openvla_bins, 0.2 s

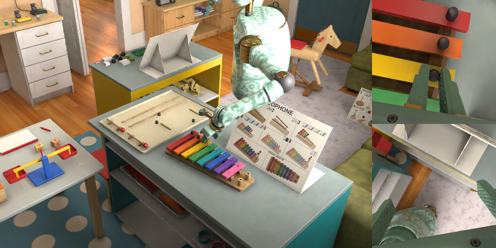R 132 -704 2431, -41 73 54, 10 -55 83, 110. L 88 72 1817, -35 53 77, 71 -39 59, 14. Base. Camera 1127, 0 -84 -55

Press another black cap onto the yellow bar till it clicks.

128 128 128 128 128 128 255 128 128 128 128 128 128 0 128 128 128
